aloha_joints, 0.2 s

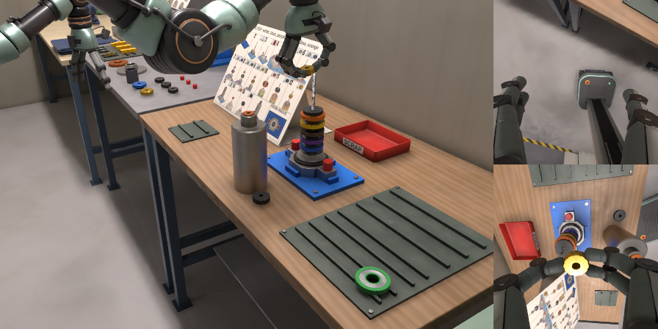R joints 38 15 77 12 -110 -162, 610 -354 267, 10 -3 -99, -92 37 -10, 22, tips 0 -21 129, 12 18 131, -12 18 131. L joints 10 5 105 5 -115 91, 458 260 180, 0 0 -100, 0 -100 0, 126, tips 0 75 145, 12 -74 147, -12 -74 147. Torso joints 927. Base. Camera -168 -852 550, 66 58 -48, 64 -76 -3
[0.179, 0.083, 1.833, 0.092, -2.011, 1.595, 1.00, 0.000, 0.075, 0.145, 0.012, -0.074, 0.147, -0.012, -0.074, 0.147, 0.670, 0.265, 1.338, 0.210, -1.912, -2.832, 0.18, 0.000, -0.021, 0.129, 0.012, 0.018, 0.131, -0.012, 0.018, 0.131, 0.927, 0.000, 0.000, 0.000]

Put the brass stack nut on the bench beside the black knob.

[0.180, 0.083, 1.830, 0.091, -2.009, 1.595, 1.00, 0.000, 0.075, 0.145, 0.012, -0.074, 0.147, -0.012, -0.074, 0.147, 0.474, 0.343, 1.573, 0.302, -1.893, -2.725, 0.05, 0.000, -0.012, 0.124, 0.012, 0.010, 0.127, -0.012, 0.010, 0.127, 0.928, 0.000, 0.000, 0.000]
